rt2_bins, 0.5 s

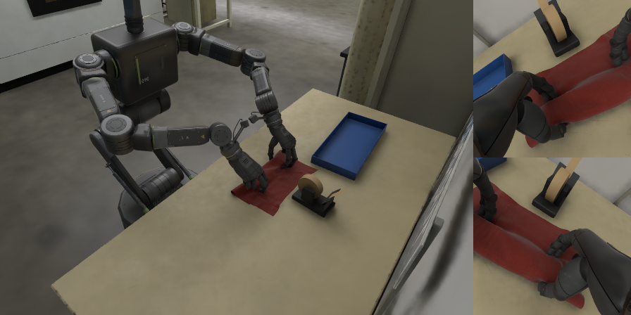R 660 -70 816, 0 17 -98, 100 0 1, 52, tips 15 13 124, 24 78 126, 7 82 125, -10 41 66, -22 40 59. L 664 81 816, 0 -18 -98, -100 0 0, 49, tips 15 -14 124, 23 -76 126, 6 -82 125, -10 -40 66, -22 -39 60. Base. Camera 1105 -717 1592, -48 60 -64, 78 63 0

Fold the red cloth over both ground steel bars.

0 126 128 128 128 126 127 176 128 131 128 128 120 128 128 124 128 128 128 128 128 128 128 127 128 128 129 126 128 176 128 125 128 128 132 128 128 132 128 128 128 128 128 128 128 128 128 128
